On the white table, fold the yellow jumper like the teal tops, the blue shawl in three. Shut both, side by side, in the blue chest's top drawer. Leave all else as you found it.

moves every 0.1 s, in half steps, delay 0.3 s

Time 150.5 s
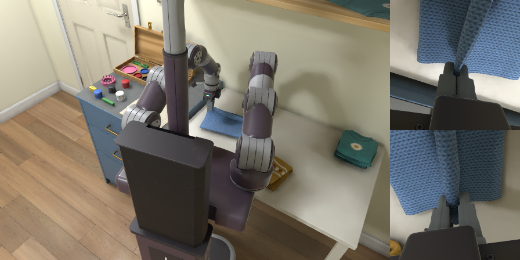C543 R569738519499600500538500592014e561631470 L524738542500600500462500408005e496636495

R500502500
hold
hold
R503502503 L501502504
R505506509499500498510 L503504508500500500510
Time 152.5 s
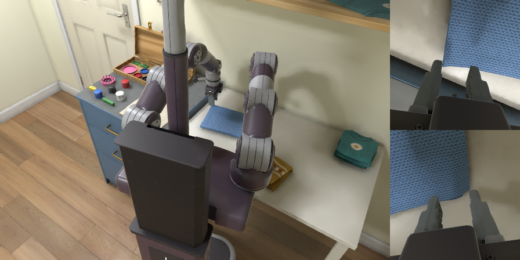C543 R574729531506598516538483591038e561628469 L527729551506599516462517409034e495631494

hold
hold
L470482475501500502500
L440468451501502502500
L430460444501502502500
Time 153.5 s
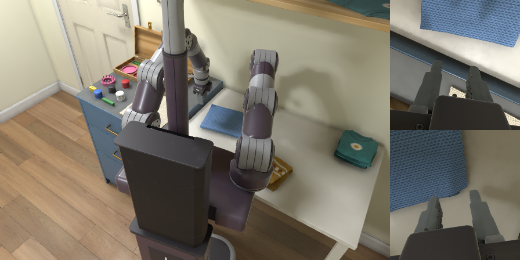C543 R574729531506599516538483591038e561627469 L509720537505598518460518410034e485612484

L419478456502502506500
L411492470504502505500
L407500477504502505500
L407502477504502505500
L407502477506502506500
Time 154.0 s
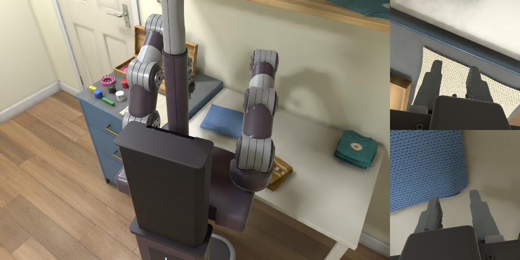C543 R574729531506599516538483591038e561627469 L488713526502598520457519412034e473601475

L407502477506502506500
L407500477505502507500
L412500478505502507500
L426498481504502505500
Re501504502 L442498486503500503500e468490507
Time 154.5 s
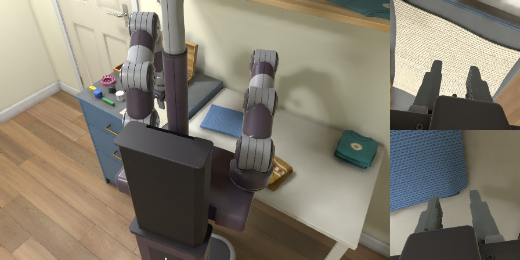C543 R574729531506599516538483591038e561627469 L463714521499597526454522414034e461598472

L447498489503500503500
L443502488505502502500
L431516486511502502500
R499496498 L418528484515500501500
L414534484518500502500
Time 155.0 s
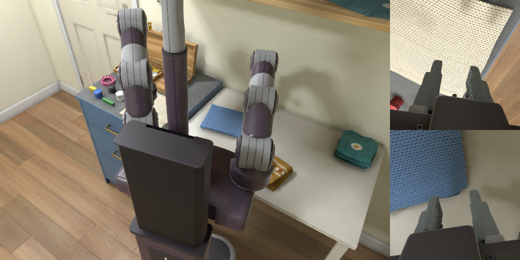C543 R574729531506599516538483591038e561628469 L447715518496595530452524415034e452596473

L413536482518500504500
L413536482518500504500
L415538481518500504500
L415538481518498504500
L419540486520498503500
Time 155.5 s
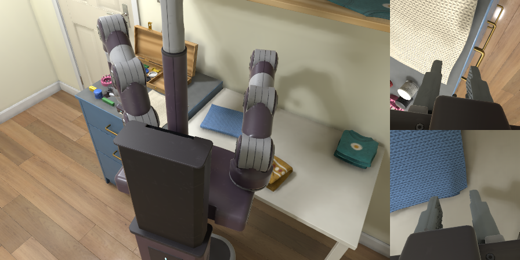C543 R574729531506599516538483591038e561627469 L424725514497590544451537421034e432605476

L435554502520498503500
L453568517520496503500
L461572522520496502500
Re500504500 L461574522520496502500e441602519
L459574523522494501500
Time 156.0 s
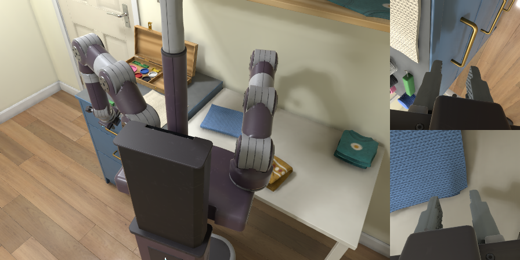C543 R574729531506599516538483591038e561628469 L406739514495580560452550428034e411624476

L464568519520494502500
L480536509
L494508502
L499498498
hold
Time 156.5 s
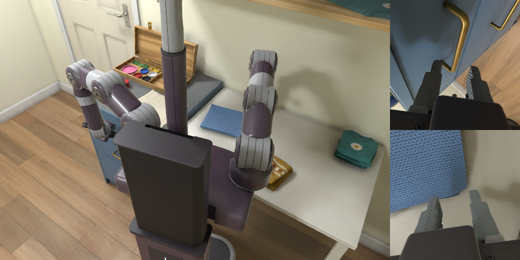C543 R574729531507599516538483591038e561628468 L397757520494570571454561435034e400647478

L499498498502500499500
hold
E510501
E534505
E567509
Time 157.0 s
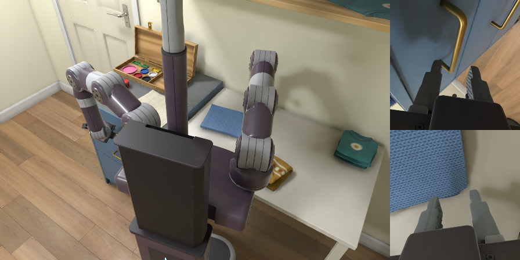C543 R574729531506599516538483591038e561628468 L397757520493570572454562436034e400647478

E599514
E621517
E629518
E621517
E598514
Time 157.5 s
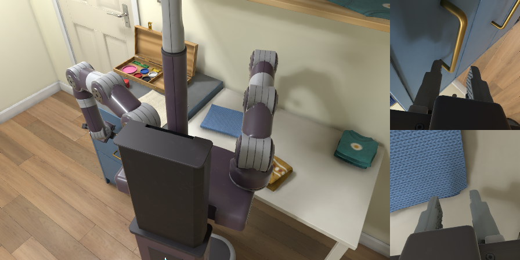C543 R574729531506599516538483591038e561628469 L397757520493570572455562436034e400647478

L501498498 E563509
hold
hold
hold
hold
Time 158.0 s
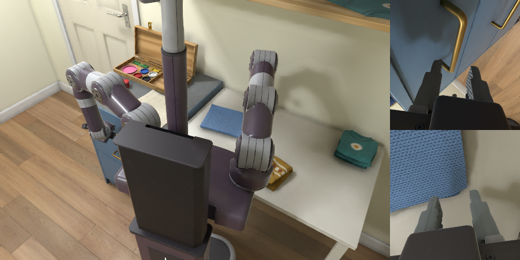C543 R574729531506599516538483591038e561628469 L397757520493570572455562436034e400647478

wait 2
L501520517500500500493
L501540533
L499538532
L497524524
L499518521
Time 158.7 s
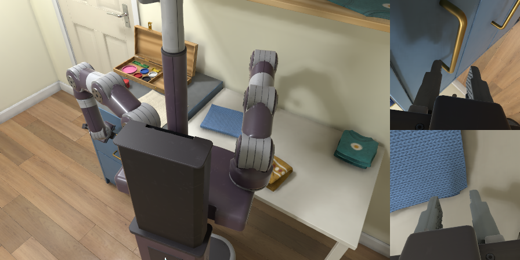C543 R574729531506599516538483591038e561628468 L397760523494570572455562436027e401652480

L499516518
L500510512
hold
hold
L502498497500500500486
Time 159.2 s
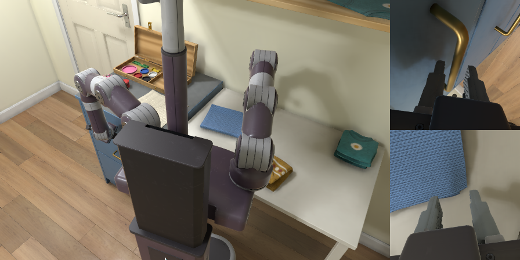C543 R574729531506599516538483591038e561628468 L397767529494570572455562436027e403658484

L501498498
hold
hold
L499498497500500500487
hold
